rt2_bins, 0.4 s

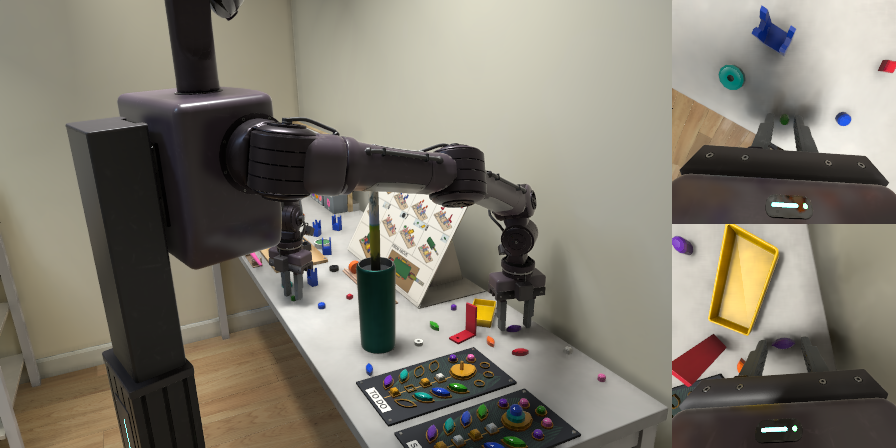R 618 -258 820, 0 0 -100, 87 -49 0, 49. L 333 212 822, 0 0 -100, 26 -96 0, 28. Base. Camera -333 -903 1460, 56 76 -33, 79 -60 -5

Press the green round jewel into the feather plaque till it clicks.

0 128 128 126 128 129 129 241 128 128 126 128 128 128 255 128 128 128
